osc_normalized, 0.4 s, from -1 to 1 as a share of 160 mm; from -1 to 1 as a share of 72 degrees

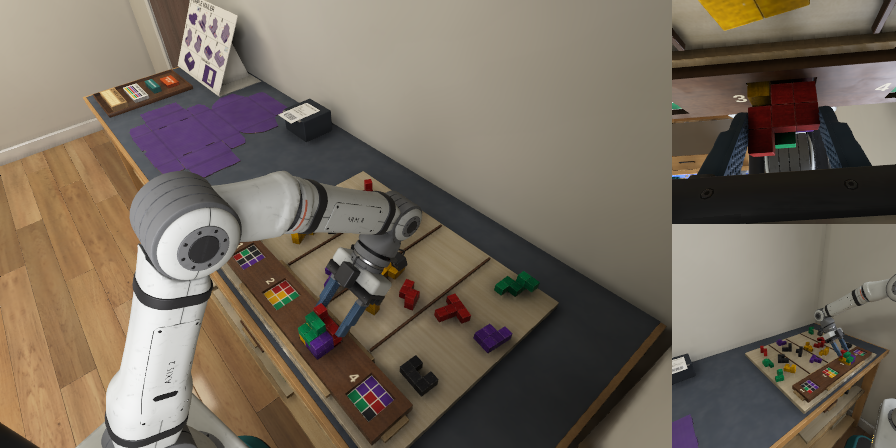R 396 -88 78, -68 16 -72, -23 -97 0, 56. Camera 89 -397 725, 54 49 -69, 62 -78 -6

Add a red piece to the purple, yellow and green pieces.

[0.001, 0.002, -0.053, 0.000, 0.000, 0.000, 0.16]
